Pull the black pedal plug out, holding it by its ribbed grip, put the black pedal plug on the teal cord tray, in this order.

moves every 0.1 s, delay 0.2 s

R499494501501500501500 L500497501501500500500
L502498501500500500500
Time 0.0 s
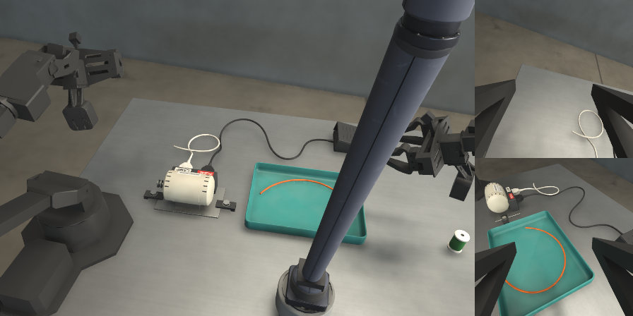C541 R572623393428551547553496585066 L436602431520546587596472493066

L508501503496502499500
L519509505489506497500
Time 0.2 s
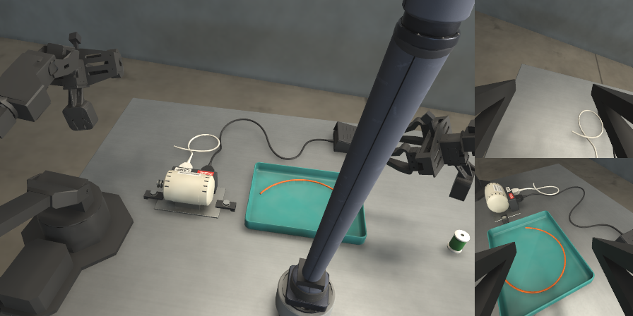C541 R572623393428551547553496585066 L436602431519546587596472493066

L534518507480510497500
L549528506471513497500
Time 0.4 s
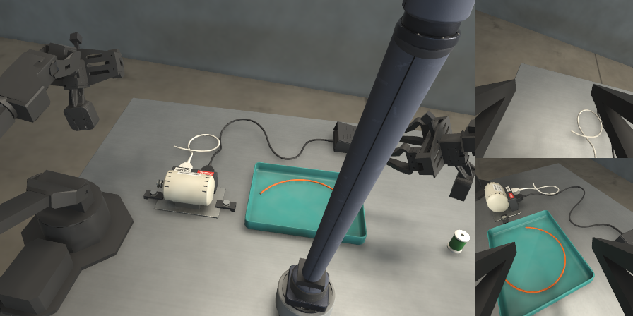C541 R572623393428551547553496585066 L437603431520547586596471493066

L564538501464515499500
L575548493458515504500
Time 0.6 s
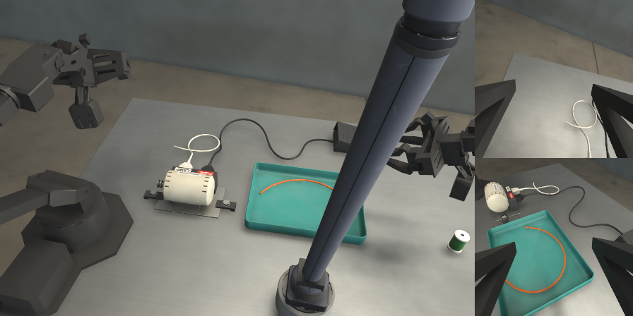C541 R572623393428551547553496585066 L442606432526556579595469491066

L581555481456515510500
L581560468458515517500
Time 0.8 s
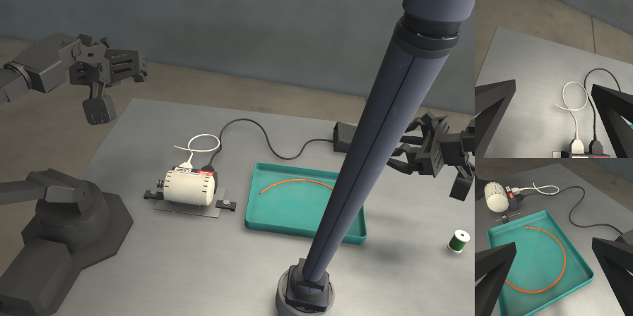C541 R572623393428551547553496585066 L452613432532570564593465491066

L575561456462514522500
L565559450469512525500
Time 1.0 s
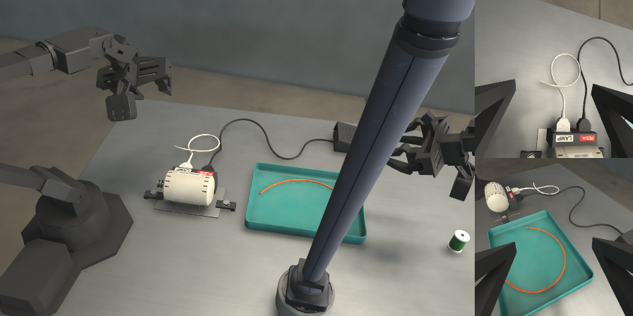C541 R572623393428551547553496585066 L464622430533584543594468492066

L551553449476510525500
L538543455484508523500
